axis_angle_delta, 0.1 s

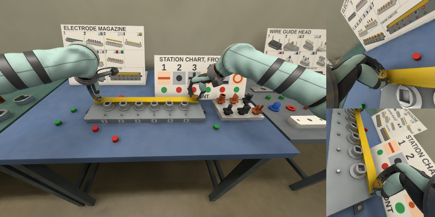R 699 -166 56, 0 -1 -100, 78 63 -1, 21, tips 12 22 104, 18 56 105, 4 56 105. L 704 243 55, 0 0 -100, -77 -63 0, 20, tips 14 -23 104, 18 -57 105, 3 -55 105. Base. Head -3 18. Camera 295 -5 339, 75 -5 -65, -5 -100 2

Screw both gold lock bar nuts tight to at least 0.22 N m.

right position: 0.1 0.1 0.0; rotation: 0.02 -0.01 -1.00 23.5; gripper: 0.6; thumb: 0.2 1.5 -0.4; index: -0.1 -0.9 -0.2; middle: 0.0 -0.3 -0.1
left position: 0.0 0.0 -0.1; rotation: -0.01 0.00 -1.00 23.8; gripper: 0.5; thumb: 0.0 -1.5 -0.5; index: -0.1 1.1 -0.3; middle: 0.0 0.5 -0.2
base: 0.0 0.0 0.0
